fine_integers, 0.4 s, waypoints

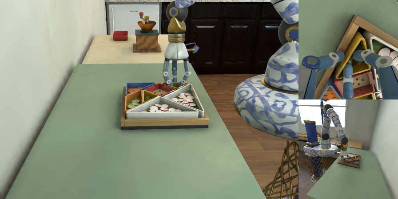R 397 -152 51, -1 12 -99, 4 99 12, 20, tips 0 -17 147, 16 9 147, -17 9 147. Base. Camera 553 842 459, -5 -90 -43, -100 6 1
39734,-15246,5118,-564,-31249,-1930,2046,0,-1697,14675,1578,924,14681,-1713,919,14687,0,0,0

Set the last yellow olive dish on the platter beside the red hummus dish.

39690,-15182,9410,-552,-31237,-1917,1880,0,-1696,14700,1474,877,14702,-1626,875,14744,-4,5,1
